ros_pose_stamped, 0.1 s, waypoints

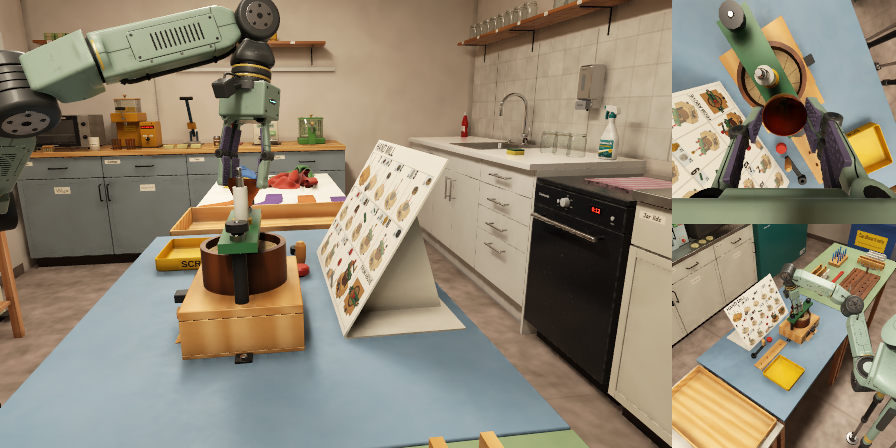R 715 -254 230, -13 -16 -98, -78 62 1, 52. Base. Camera 661 -1011 337, 25 94 -25, 96 -27 -1
pose: {position: {x: 0.7153, y: -0.2539, z: 0.2300}, orientation: {x: 0.434, y: -0.895, z: 0.042, w: 0.094}}
gripper: {position: 0.0521}
base: {forward: 0.0000, left: 0.0000, turn_left: 0.000}

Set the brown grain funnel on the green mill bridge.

pose: {position: {x: 0.7152, y: -0.2539, z: 0.2240}, orientation: {x: 0.437, y: -0.893, z: 0.044, w: 0.095}}
gripper: {position: 0.0475}
base: {forward: 0.0001, left: 0.0000, turn_left: 0.000}
